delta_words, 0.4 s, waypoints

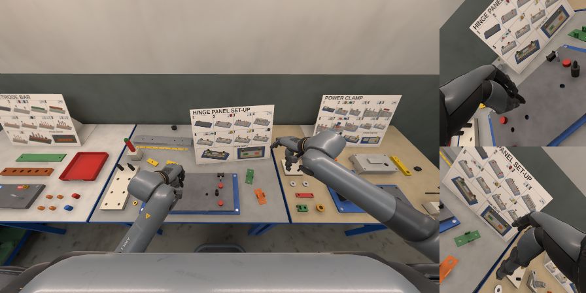R 264 525 356, 1 100 0, -26 1 97, 96, tips 17 -13 122, 29 106 123, 6 107 125, -18 107 121. L -173 587 267, 1 100 0, -17 0 -99, 7, tips 16 -34 124, 25 -62 125, 6 -54 124, -13 -42 57. Base. Head 0 52. Camera 715, 0 79 61, 100 0 0

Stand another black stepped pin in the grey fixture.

R right 0 tipaway 0t500500500i500500500m500500500r500500500 L right 88 down 17 near 15 ccw 7 close 7t502489497i499508497m500501499r500500500 B500500500
